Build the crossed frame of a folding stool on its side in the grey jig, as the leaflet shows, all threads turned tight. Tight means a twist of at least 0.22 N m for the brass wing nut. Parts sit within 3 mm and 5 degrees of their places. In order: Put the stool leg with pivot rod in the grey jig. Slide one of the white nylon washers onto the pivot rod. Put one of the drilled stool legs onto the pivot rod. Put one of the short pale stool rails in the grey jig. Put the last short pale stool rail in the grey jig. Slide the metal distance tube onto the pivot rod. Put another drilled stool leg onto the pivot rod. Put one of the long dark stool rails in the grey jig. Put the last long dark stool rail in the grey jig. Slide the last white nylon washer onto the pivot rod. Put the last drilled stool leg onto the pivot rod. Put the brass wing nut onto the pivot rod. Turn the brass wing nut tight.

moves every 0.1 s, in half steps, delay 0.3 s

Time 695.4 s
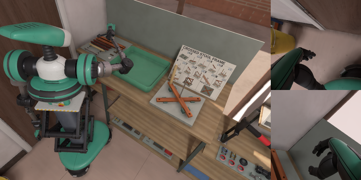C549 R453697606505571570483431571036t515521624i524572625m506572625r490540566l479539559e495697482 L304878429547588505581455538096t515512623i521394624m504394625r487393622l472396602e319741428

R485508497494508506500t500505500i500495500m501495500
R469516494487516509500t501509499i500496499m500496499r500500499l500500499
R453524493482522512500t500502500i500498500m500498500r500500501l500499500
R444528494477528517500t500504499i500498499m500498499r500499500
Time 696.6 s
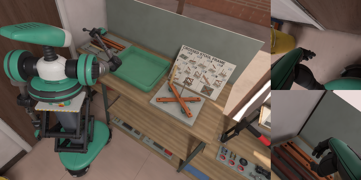C549 R431711601507592538533462586016t516533623i523564624m506565624r490540564l478539559e469703497 L304877429547588505581455538096t515512623i521394624m504394625r487393622l472396602e319741428

R480548497
R495542498496504502500
R502526499
R500508500
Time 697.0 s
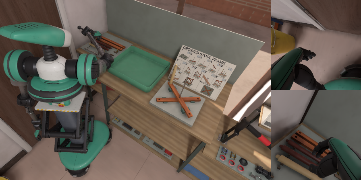C549 R420720599502597523552479583026t515527624i524567625m506567625r490540566l478539559e454703502 L304877429547588505581455538096t515512623i521394624m504394625r487393622l472396602e319741429

hold
hold
hold
R502518499
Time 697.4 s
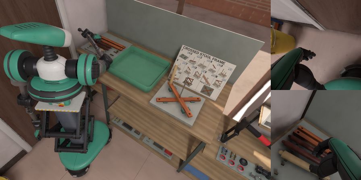C549 R418727599501598520556483581026t515526624i524567625m506567625r490540566l478539559e453704501 L304877429547588505581455538096t515512623i521394624m504394625r487393622l472396602e319741429

R504536498
R504540498
R502534499
R502528499
R500524500
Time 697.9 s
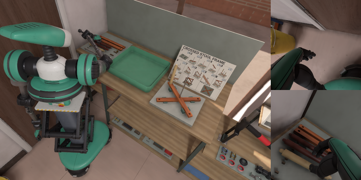C549 R418729598501598520556483581026t515526624i524567625m506567625r490540566l478539559e453706501 L304877429547588505581455538096t515512623i521394624m504394625r487393622l472396602e319741429

R500520500
R500514500
R502508499
hold
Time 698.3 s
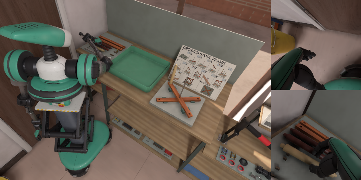C549 R419737598501598520556483581026t515526624i524567625m506567625r490540566l478539559e453708499 L304877429547588505581455538096t515512623i521394624m504394625r487393622l472396602e319741429

Rm500502501
hold
Rt500504500i500498500m500499501
Rt500505500i500495500m500497501
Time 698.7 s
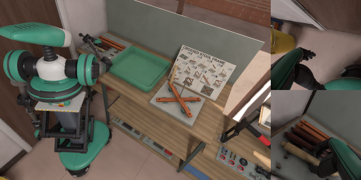C549 R419738598501598520555482581025t515526624i524567625m506566625r490540566l478539559e453709499 L304877428547588505581455538096t515512623i521394624m504394625r487393622l472396602e319741429

Rt500505500m500496500
Rt501500500i500495500m500495500
Ri500495500m500495500
Rt501508498i499497499m500498499
Rt502524493i498492497m500493497r500500497l501500498
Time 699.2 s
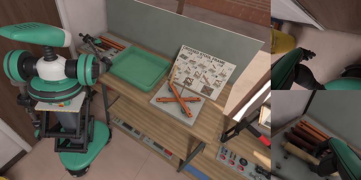C549 R419738598501598520555482581021t515528625i524564625m506564625r490540566l478539559e453709499 L304877429547588505581455538096t515512623i521394624m504394625r487393622l472396602e319741429

R500504500t503536485i497487494m499488493
R500500500t504538483i497484494m499485493r500500497l501500497e506496503
R502478499i498483493m499484492r500500497l501500497e510490506
R503452496500500500500r500500497e508486507
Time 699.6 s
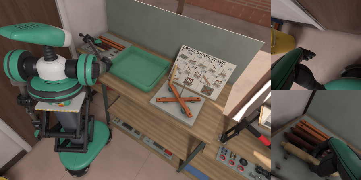C549 R419739598501598520555482581017t515529625i524561625m506561625r490540566l479539559e453709499 L304877429547588505581455538096t515512623i521394624m504394625r487393622l472396602e319741429

R506428494501498497500i498482493r500500497l500500498e509478509
R513422491500496491500r500500497l500500498
R532434487497490481500
R551454481495486471500r500501497l500501498
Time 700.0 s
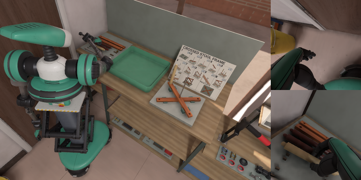C549 R419734598501598520556482581015t515531624i524561625m507562625r490540562l479539556e454707500 L304877429547588505581455538096t515512623i521394624m504394625r487393622l472396602e319741427

R563468477495484466500
R562472476497484465500
R562474476497484465500m498483491r499501499l500501499
R562474476494482464500
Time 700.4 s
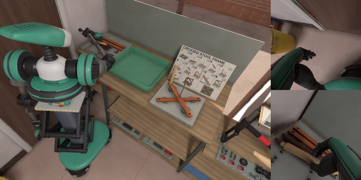C549 R426721595513597519547477585015t515531624i525561625m507562625r490540559l479539553e460703501 L304877429547588505581455538096t515512623i521394624m504394625r487393622l472396602e319741428

R562474476494484464500e558482480
R562474476495484466500m500483492r500501499l500501499e558480478
R562474476495484466500e558482473
R562474476497484465500
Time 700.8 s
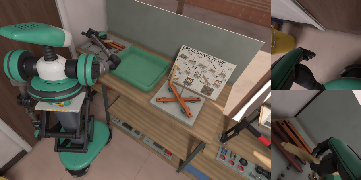C549 R438715591533592520532469590015t515531624i524561625m506562625r490541557l478541552e471702497 L304877429547588505581455538096t515512623i521394624m504394625r487393622l472396602e319741428

R562474476497484465500
R564476475494484464500
R564476475494484464500
R564476475495484466500
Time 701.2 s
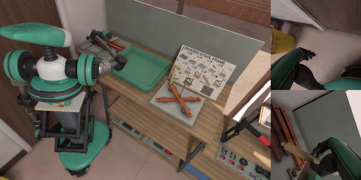C549 R452710585553582523512466593015t515531624i524561625m506562625r490542556l478542551e484698492 L304877429547588505581455538096t515512623i521394624m504394625r487393622l472396602e319741428

R564476475497482465500
R565476474497482465500
R565476474495484466500
R564476475495486466500
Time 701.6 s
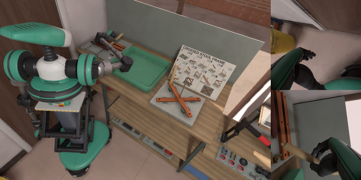C549 R468703580571564529489469595015t515531624i524561625m506562625r490542556l478542551e495694483 L304877429547588505581455538096t515512623i521394624m504394625r487393622l472396602e319741428

R557480476497486470500
R550482480497488474500
R540486485498490479500
R528490489499492485500
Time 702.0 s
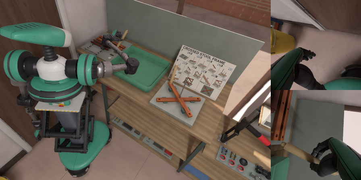C549 R482697575581545537470477593015t515531624i524561625m506562625r490542556l478542551e506688471 L304877429547588505581455538096t515512623i521394624m504394625r487393622l472396602e319741428

R515494494498496492500
hold
hold
hold
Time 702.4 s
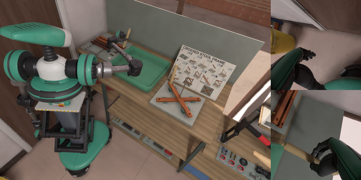C549 R491694571584532544459484590015t515531624i524561625m506562625r490542556l478542551e511683461 L304877429547588505581455538096t515512623i521394624m504394625r487393622l472396602e319741428

B499499499
B495496493
B489491485
B483486477
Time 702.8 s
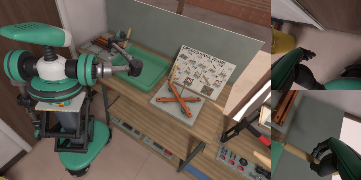C549 R492694571584531544459486590015t515531624i524561625m506562625r490542556l478542551e511682461 L304877429547588505581455538096t515512623i521394624m504394625r487393622l472396602e319741428

B478482469
B473479462
B469476456
B465473450
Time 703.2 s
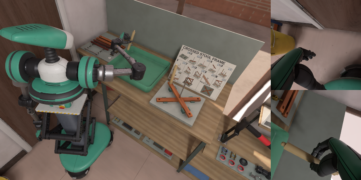C549 R503694560587532539464486592015t515531624i524561625m506562625r490542556l478542551e516682451 L308878427547588502583455533096t515512623i521394624m504394625r487393622l472396602e322741427

B461470446
B458468443
B457467441
B456467439
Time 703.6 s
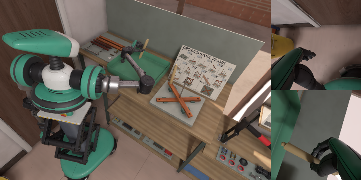C549 R530694529591532527477486596015t515531624i524561625m506562625r490542556l478542551e528682421 L319878424547588496587455522096t515512623i521394624m504394625r487393622l472396602e332741422

B457467440
B458468441
B459470444
B462471448
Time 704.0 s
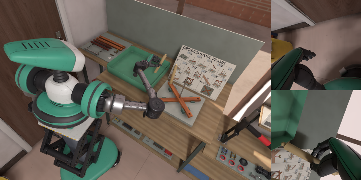C549 R559694482594532510494486599015t515531624i524561625m506562625r490542556l478542551e537682378 L333877417545588488589455506096t515512623i521394624m504394625r487393622l472396602e345741412

B466473452
B470477458
B475480465
B480484472
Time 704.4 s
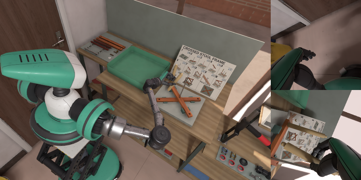C549 R578693436595532495510485598015t515531624i524561625m506562625r490542556l478542551e539682335 L344877408543588481589455492096t515512623i521394624m504394625r487393622l472396602e355741401

B486488479
B491493487
hold
hold
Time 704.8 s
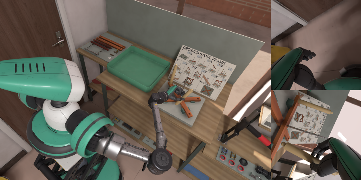C549 R585694409594532487519485597015t515531624i524561625m506562625r490542556l478542551e537682308 L349877402541588477588455483096t515512623i521394624m504394625r487393622l472396602e361741393

hold
hold
hold
hold
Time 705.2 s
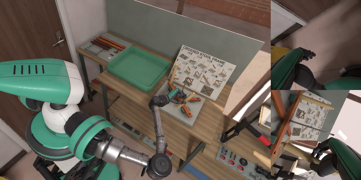C549 R586694403594532484521486597015t515531624i524561625m506562625r490542556l478542551e536682302 L350878401540588476587455482096t515512623i521394624m504394625r487393622l472396602e362741392

hold
R511500505494496495500
R524500509488492488500t505535484m499482491r500501499
R538502509482488483500
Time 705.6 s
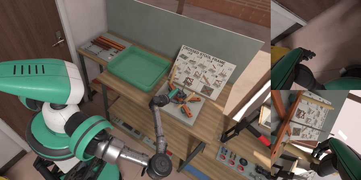C549 R586694403594532484521485597015t515531624i524561625m506562625r490542556l478542551e536682302 L350877401540588476587455482096t515512623i521394624m504394625r487393622l472396602e362741392

R548506505480486482500
R558516498483488484500
R559530492488490488500
R551536490494494493500
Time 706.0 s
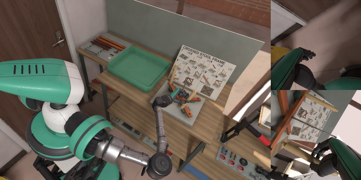C549 R592694405597521488514494599015t515531624i524561625m505561625r490543556l478542551e536683303 L350877401540588476587455482096t515512623i521394624m504394625r487393622l472396602e362741392

R536532494
R516520499
hold
Ri496481492
